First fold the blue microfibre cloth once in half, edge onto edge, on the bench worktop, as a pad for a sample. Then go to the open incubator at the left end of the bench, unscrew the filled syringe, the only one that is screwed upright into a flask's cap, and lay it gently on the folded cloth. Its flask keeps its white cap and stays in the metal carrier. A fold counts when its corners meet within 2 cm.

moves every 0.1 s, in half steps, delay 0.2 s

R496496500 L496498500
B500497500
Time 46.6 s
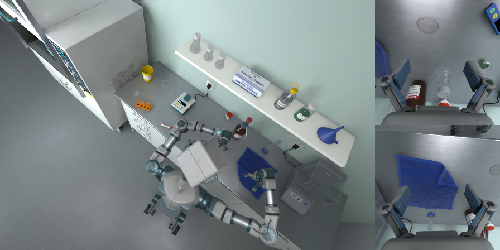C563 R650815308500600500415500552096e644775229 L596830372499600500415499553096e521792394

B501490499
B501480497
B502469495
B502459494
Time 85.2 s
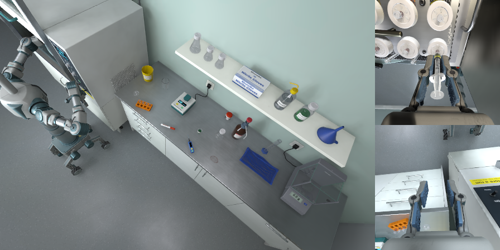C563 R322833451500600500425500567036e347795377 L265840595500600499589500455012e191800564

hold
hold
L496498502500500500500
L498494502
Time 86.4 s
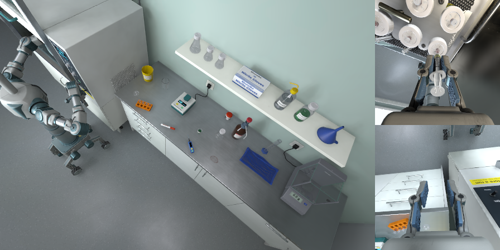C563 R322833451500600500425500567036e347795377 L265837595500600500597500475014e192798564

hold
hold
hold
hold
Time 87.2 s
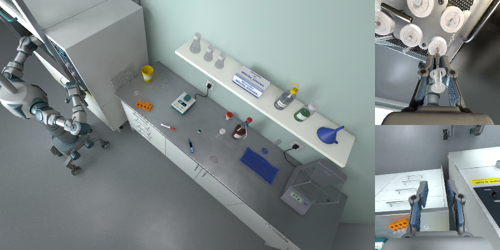C563 R322832451500600500425500567036e347795377 L265836595500600500597500475012e192798564

L487498489502508498500
L476498478502516496500
L464496469502522494500
L457496461502528494500
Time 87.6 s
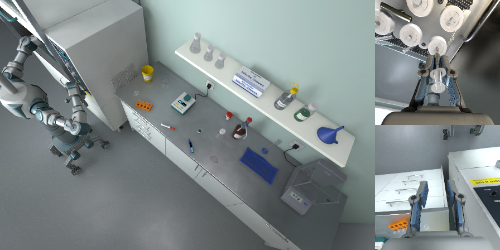C563 R322833451500600500425500567036e347795377 L264836594500600500596500472012e191798564

L451498458502534494500
L449498458502536494500
L449500462502536494500
L450500466502536494500
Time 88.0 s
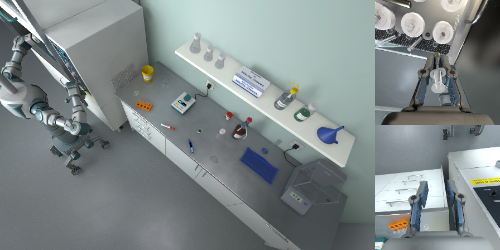C563 R322832451500600500425500567036e347795377 L255836585506600503587497451012e173800565

L450502470502536494500
L448502472502536494500
L448502472502534494500e441506487
L448502472502534494500
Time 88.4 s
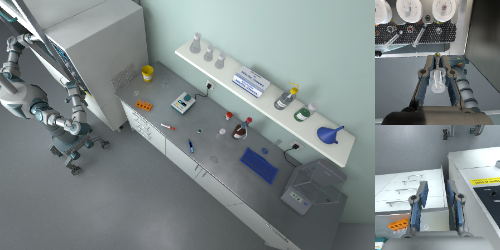C563 R322832451500600500425500567036e347795377 L246836579511599504573495432012e163802564

L450500472502536494500
L448502470502536494500
L448500468502534494500
L446498466502536494500
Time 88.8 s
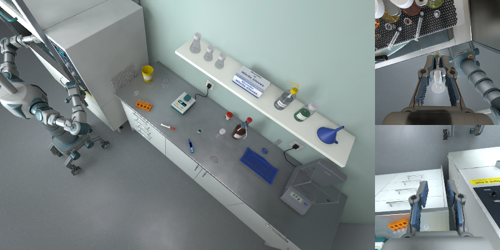C563 R322832451500600500425500567036e347795377 L235837573516599503552494415012e149804561

L447496464502536494500
L445496462503536492500
L445496462504534494500
L445494462504534494500
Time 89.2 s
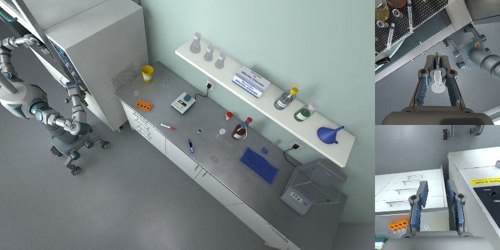C563 R322832451500600500425500567036e347795377 L224837566522598500528494404012e136807555

L445494460502536494500
L445494460502536494500
L447494462502534494500
L449494464502532494500
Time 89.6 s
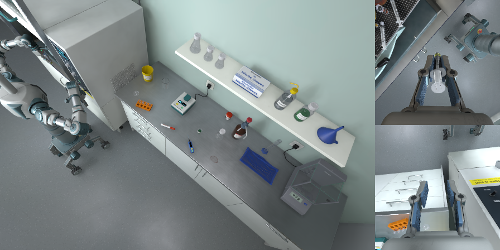C563 R322832451500600500425500567036e347795377 L212837558526596497501496400012e123810547

L456496469502528496500
L468496475502520496500
L483496487500512498500
hold
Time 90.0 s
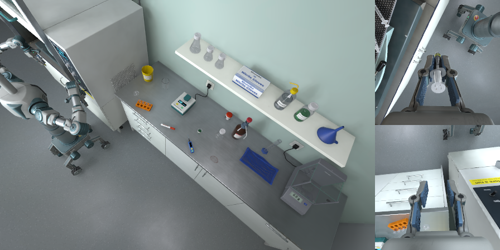C563 R322832451500600500425500567036e347794377 L201836550530595493476500403012e112813535

hold
hold
hold
hold
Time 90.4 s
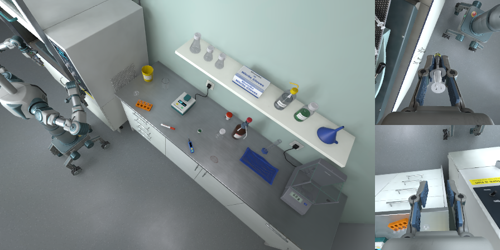C563 R322832451500600500425500567036e347794377 L199836549530595491473500404012e111813535

hold
L502496496
hold
hold
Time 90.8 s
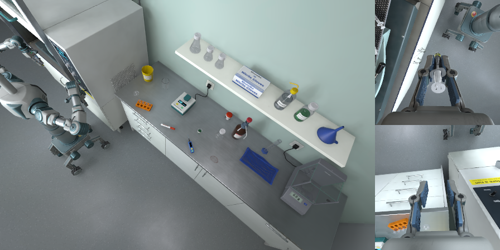C563 R322832451500600500425500567036e347794377 L200836549530595491473500404012e111813535

L498498498
hold
B500499500
B499494500
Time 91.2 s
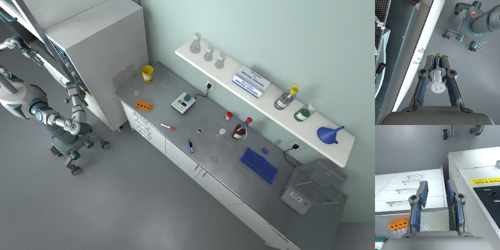C563 R322832451500600500425500567036e347794377 L200836549530595491473500404012e111813535

B498486500
B497478500
B496471500
B494464499
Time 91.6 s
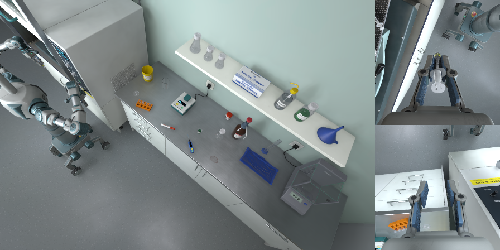C563 R323832449501600499425501567036e350795373 L201837547530595491473499404012e115813532

B493458499
B493452500
B493448500
B492443499
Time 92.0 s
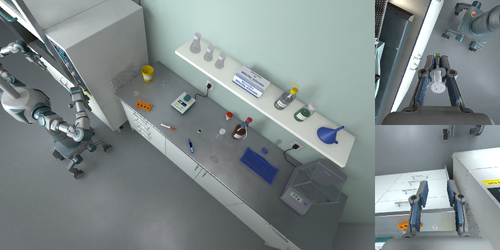C563 R334832438500600500426500567036e359796363 L212836536530595491473499404012e124813523

B491439499
B490434499
B489431500
B489430500
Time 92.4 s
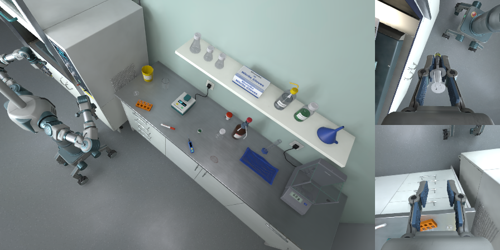C563 R353832418500600500426500567036e381795340 L231836516530595491472499404012e146813500

B489429499
B489427499
B489428499
B490429499
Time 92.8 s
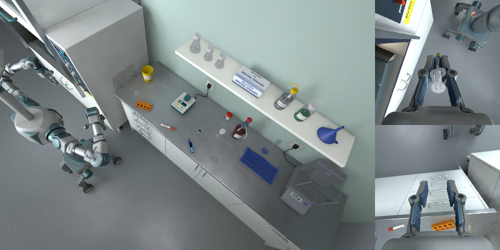C563 R375832395500600500426500567036e402795317 L253836493530595491472500404012e168813478

B490431499
B490433499
B490436499
B491441500
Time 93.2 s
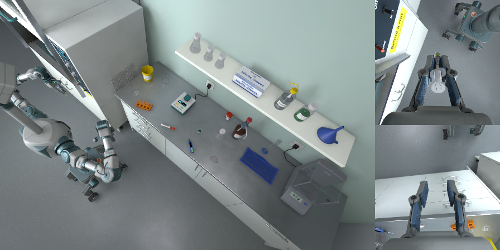C563 R396832372500600500426500567036e423794295 L275836471530595491472500404012e188813455

B492446500
B493451499
B493455499
B494462500
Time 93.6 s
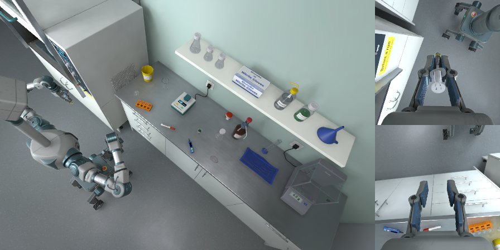C563 R412833355500600500426500567036e435794282 L291836454529595491472500404012e201813442

B495469500
B497476500
B498483500
B499490500
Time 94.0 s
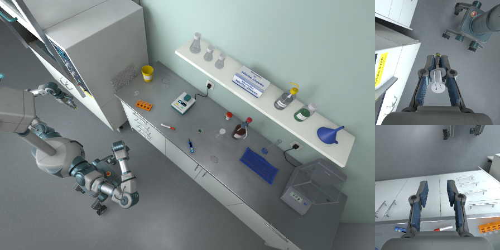C563 R424833342500600500426500567036e447794269 L302836442529595491472500404012e213813429

hold
B501497500
B502493500
B503488500
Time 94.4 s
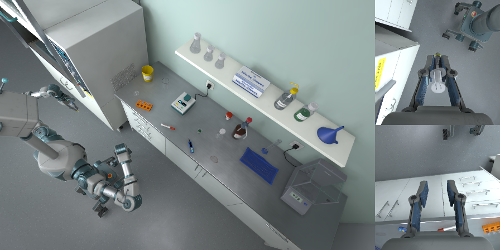C563 R427833339500600500426500567036e451794266 L306836438529595491472500404012e216814425

B504483500
B506478500
B507474500
B508471500
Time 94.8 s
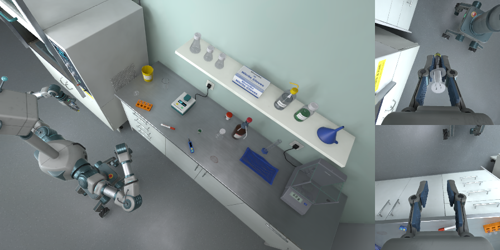C563 R431832338500600500426501567036e457795262 L310837437530595490472499404012e224813423

B509468500
B510464500
B511460500
B512456500
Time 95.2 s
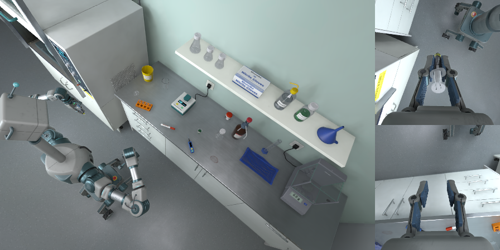C563 R444832332500600500426500567036e470795256 L323836431530595491472500404012e237813418

B513452500
B514449500
B515445500
B516443500
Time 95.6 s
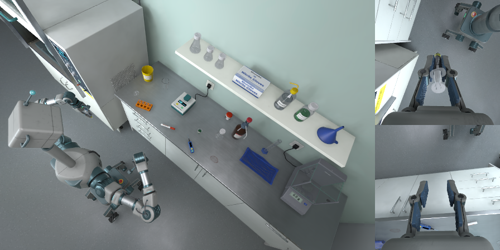C563 R460832325500600500426500567036e484795250 L339836425530595491472499404012e251813412

B516440500
B517438500
B518435501
B518433501
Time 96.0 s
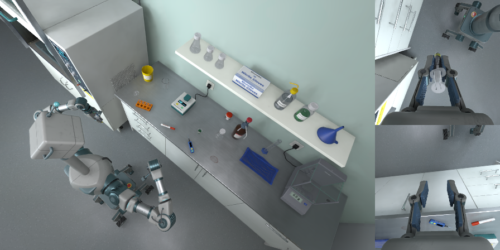C563 R483832315500600500426500567036e508795240 L362836414530595491472500404012e274813402

B518432500
B519430500
B520429500
B520428500
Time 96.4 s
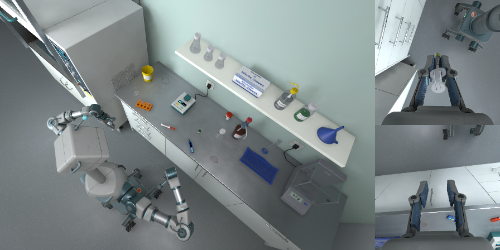C563 R510832304500600500426500567036e535795229 L389836403530595491472499404012e301813390

B520427500
B520426500
B520427500
B520427500
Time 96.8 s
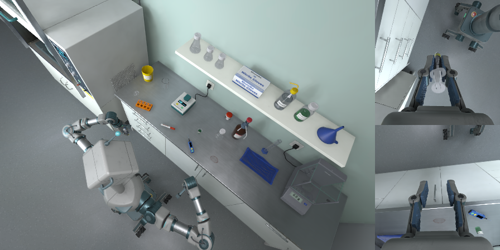C563 R544832290500600500426500567036e572795213 L423836389530595491472499404012e338813374

B520427500
B520427500
B520428500
B519430500
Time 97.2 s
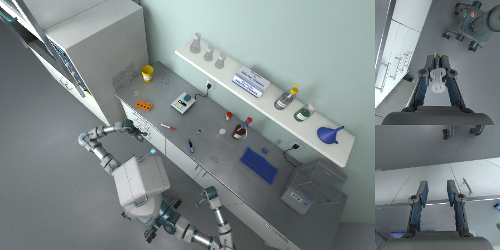C563 R574832277500600500426500567036e602795201 L453836376530595491472500404012e368813361

B519430500
B519431501
B518434501
B518436500
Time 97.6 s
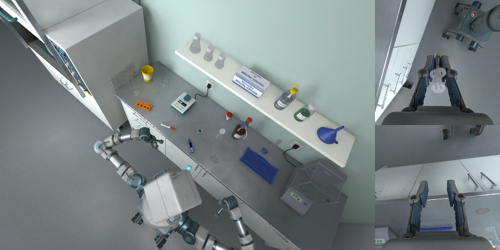C563 R603832264500600500426500567036e631794189 L482836363530595491472500404012e397813349

B517438500
B516441500
B515445500
B515447500
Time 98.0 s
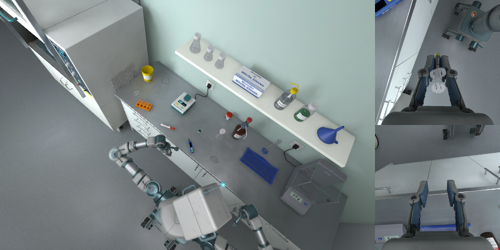C563 R630833253500600500426500567036e657794178 L508836352530595491472500404012e422813338

B514449500
B512453500
B512457500
B511461500
